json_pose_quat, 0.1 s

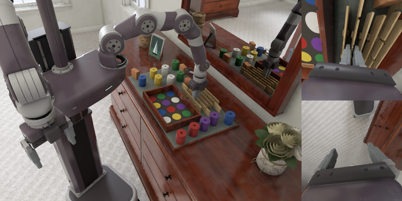R 319 -261 361, 0 0 -100, 0 100 0, 94. L 318 556 42, 0 0 -100, 42 91 0, 13. Base. Camera 761 -384 877, -48 58 -65, 76 65 2
{"right": {"position": [0.319, -0.261, 0.361], "rotation": [0.001, 0.000, -1.000, 0.000], "gripper": 0.094}, "left": {"position": [0.318, 0.556, 0.042], "rotation": [0.000, -0.215, -0.977, 0.000], "gripper": 0.013}, "base": [0.000, 0.000, 0.000]}

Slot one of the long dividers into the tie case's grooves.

{"right": {"position": [0.319, -0.262, 0.361], "rotation": [0.000, 0.000, -1.000, 0.000]}, "left": {"position": [0.317, 0.556, 0.042], "rotation": [0.000, -0.215, -0.977, 0.001], "gripper": 0.000}}
